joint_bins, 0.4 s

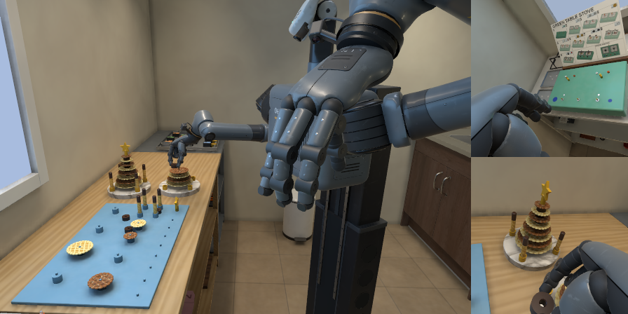R joints -47 40 31 137 27 -69 80, 329 -541 170, 30 16 -94, 35 -93 -5, 12, tips 16 26 123, 25 64 125, 6 45 63, -13 42 57. L joints 80 139 -62 114 -71 72 -160, 393 441 476, 0 0 -100, -94 -34 0, 96, tips 17 13 122, 29 -106 123, 6 -107 125, -18 -107 121. Torso joints 740. Base. Camera 599 706 596, -38 -87 -30, -92 40 1

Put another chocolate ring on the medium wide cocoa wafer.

126 125 182 102 182 129 75 0 128 128 128 128 128 128 128 128 128 128 128 128 128 128 128 128 128 128 128 255 128 128 128 128 128 128 128 128 128 128 128 128 128 128 128 128
